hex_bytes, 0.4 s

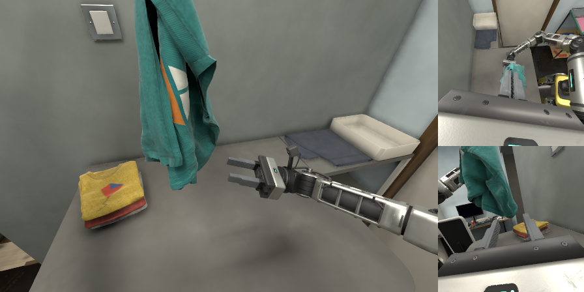R 35 315 341, -97 -26 0, 0 0 100, 50. L -99 -100 284, 70 70 13, 1 17 -99, 3. Base. Head 0 35. Camera 1308, 0 58 81, 100 0 0

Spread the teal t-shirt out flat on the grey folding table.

8047FC8AE80280980391F800800800800800800FD3800800800800800
